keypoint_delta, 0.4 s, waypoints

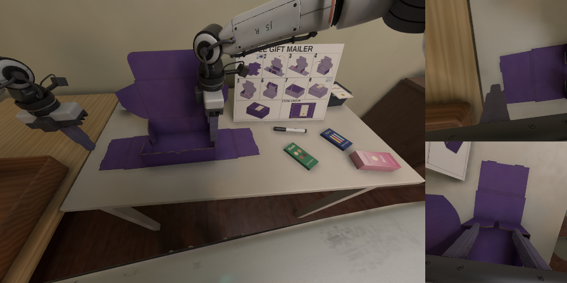R -2 366 351, 0 100 2, 11 2 -99, 78. L -432 401 298, 1 100 0, 99 -1 12, 0. Base. Camera 1240, 0 78 62, 100 0 0

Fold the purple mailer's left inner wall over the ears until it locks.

R500510504500502500501498491 L502510502500500500500500500 B500500500
